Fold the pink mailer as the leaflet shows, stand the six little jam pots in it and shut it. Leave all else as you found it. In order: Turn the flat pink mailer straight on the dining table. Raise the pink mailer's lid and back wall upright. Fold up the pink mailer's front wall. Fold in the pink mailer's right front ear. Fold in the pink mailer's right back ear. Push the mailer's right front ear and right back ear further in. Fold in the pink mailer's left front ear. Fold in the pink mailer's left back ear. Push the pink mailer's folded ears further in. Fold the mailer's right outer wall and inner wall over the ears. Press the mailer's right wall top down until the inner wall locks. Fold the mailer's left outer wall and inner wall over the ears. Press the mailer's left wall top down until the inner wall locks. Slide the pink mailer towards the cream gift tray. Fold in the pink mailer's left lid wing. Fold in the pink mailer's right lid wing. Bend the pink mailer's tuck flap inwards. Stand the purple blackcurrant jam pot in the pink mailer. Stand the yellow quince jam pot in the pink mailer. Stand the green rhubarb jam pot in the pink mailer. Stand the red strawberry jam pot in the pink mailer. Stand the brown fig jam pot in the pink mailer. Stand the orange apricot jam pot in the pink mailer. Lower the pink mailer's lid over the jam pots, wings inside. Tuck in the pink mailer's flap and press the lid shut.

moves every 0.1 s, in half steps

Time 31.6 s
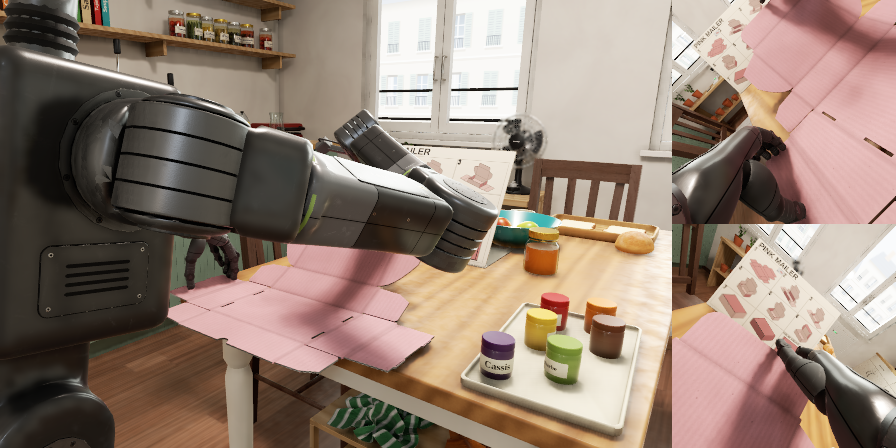C513 R529553494512598515560481578000t564596580i523580605m504584611r487578606l469568591e535533395 L438584489501600501424501435077t515499625i521408626m504408625r488407622l473409608e340536482

R500502500e490482491 Le501488490
Re488478490 Lt502494500m499497501e501484488
Re487476488 Lt502497500m500499500e502482486
Re485474487 Lt501494500i500503500m500501500e502480486
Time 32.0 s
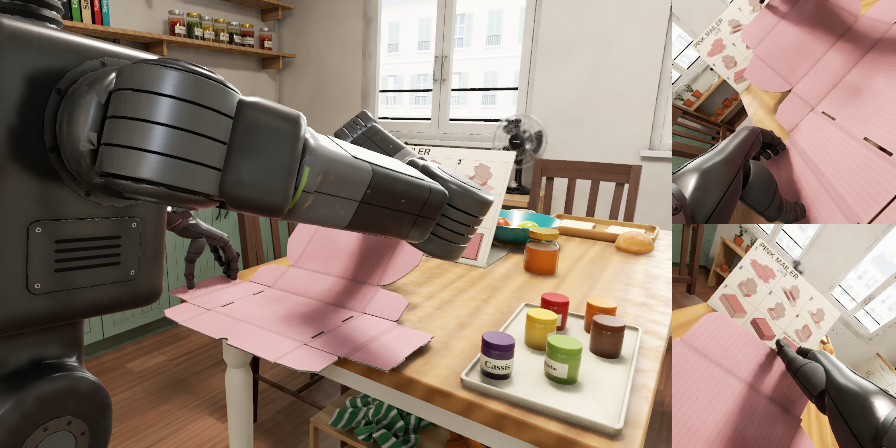C513 R529553494511598514560482578000t564596580i523580605m504584611r487578606l469568591e533529393 L438584489501600501424501435077t515499624i521408626m504408625r488407622l473409608e340532480

Re485472487 Lt501489501i500506500m500503500e503478484
Re483470487 Lt501491501i500504500e503476484
Re482468489 Lt501492501i500502501m500501501e505474485
Re482468489 Lt501494500i500500501e505474485
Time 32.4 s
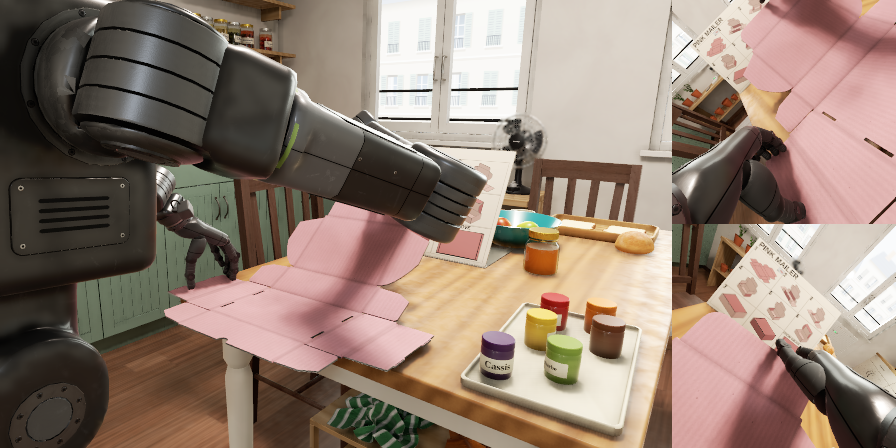C513 R530553494512598514560481578000t564596580i523580605m504584611r487578606l469568591e529523391 L438584489501600501424501435075t515499624i521411626m504408625r488407622l473408608e340527477

Re482468491 Lt501496500i500499500e505476485
Re484470491 Le506478485
R501500498e484470491 Lt501497500e508478486
Re483470493 Lt501498501i500498500m500500501e508478486
